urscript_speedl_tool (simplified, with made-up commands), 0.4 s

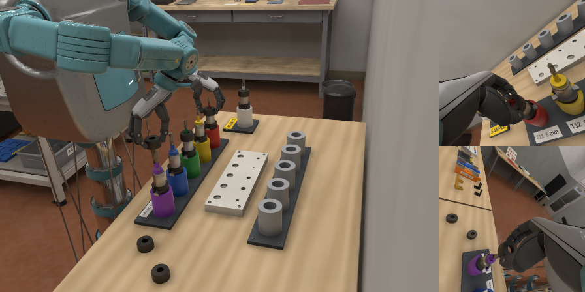R -198 465 924, 0 100 0, -89 0 -45, 33, tips 16 23 124, 24 71 125, 6 72 125. L -70 550 1303, 0 100 0, -100 0 9, 34, tips 15 -23 124, 24 -72 125, 6 -72 124. Base. Camera 702, -3 47 88, 100 6 0

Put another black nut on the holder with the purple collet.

right: speedl(in_tool([0.000, -0.002, 0.046, 0.00, 0.00, 0.00]), a=5)
right: rq_move(206)
right: set_thumb([0.000, 0.000, 0.000])
right: set_index([0.000, 0.000, 0.000])
right: set_middle([0.000, 0.000, 0.000])
left: speedl(in_tool([0.000, 0.000, 0.003, 0.00, -0.01, 1.40]), a=5)
left: rq_move(207)
left: set_thumb([0.001, -0.004, -0.001])
left: set_index([0.000, 0.010, -0.003])
left: set_middle([0.000, 0.008, -0.001])
set_base([0.000, 0.000, 0.000])
